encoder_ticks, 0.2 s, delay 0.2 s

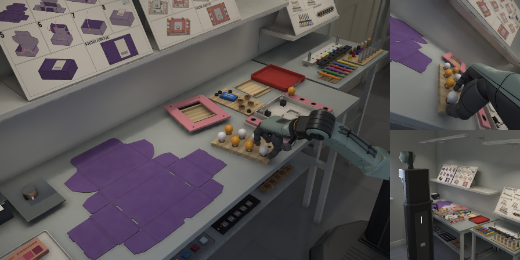R joints 40 5 124 -45 -94 43, 346 -413 845, -5 -27 -96, -17 -95 28, 26, tips 19 25 149, 20 87 150, 8 52 89, -13 48 79. Torso joints 534. Base. Camera 1216 152 1623, -57 -59 -57, -71 71 -2
2497,2104,3459,1541,977,2532,26,19,25,149,20,87,150,8,52,89,-13,48,79,534,0,0,2048

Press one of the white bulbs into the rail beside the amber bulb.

2497,2104,3460,1541,977,2532,14,19,34,149,20,79,150,8,53,89,-13,48,79,534,0,0,2048
